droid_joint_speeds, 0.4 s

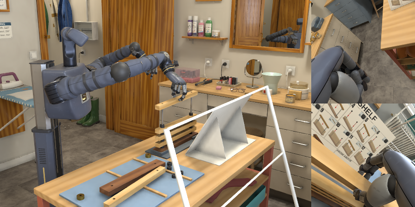R joints 109 6 -95 67 71 -100 84, 635 -39 261, -6 -10 -99, 86 -51 0, 22, tips 15 28 124, 24 65 125, 6 65 125, -10 43 56, -22 42 51. L joints 72 97 -44 119 91 -77 23, 423 430 274, 3 0 -100, -100 3 -3, 0, tips 21 -44 80, 17 -47 124, 6 -44 74, -10 -40 66, -22 -39 60. Torso joints 676. Base. Camera 760 -1720 687, -14 96 -26, 99 14 0

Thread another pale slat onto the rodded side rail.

[0.00, 0.00, -0.02, -0.02, 0.01, 0.02, -0.02, 0.92, 0.000, 0.000, 0.000, 0.000, 0.000, 0.000, 0.000, 0.000, 0.000, 0.000, 0.000, 0.000, 0.000, 0.000, 0.000, 0.00, -0.01, 0.00, 0.00, 0.00, -0.01, 0.00, 1.00, 0.000, 0.000, 0.000, 0.000, 0.000, 0.000, 0.000, 0.000, 0.000, 0.000, 0.000, 0.000, 0.000, 0.000, 0.000, -0.001, 0.000, 0.000, 0.000]
